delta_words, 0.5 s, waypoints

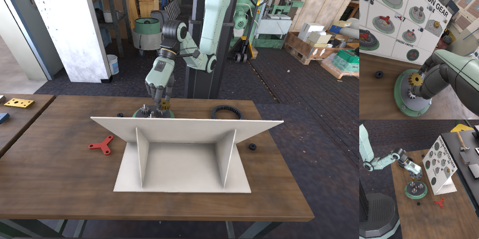R -51 407 545, 0 100 0, -47 0 -88, 24, tips 21 26 148, 20 85 150, 8 54 75, -14 52 67. Base. Camera 511, 2 68 74, 100 -4 0

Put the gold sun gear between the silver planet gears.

R left 49 down 23 away 10 cw 2 close 15t502529492i504472492m500500500r500500500 B500500500
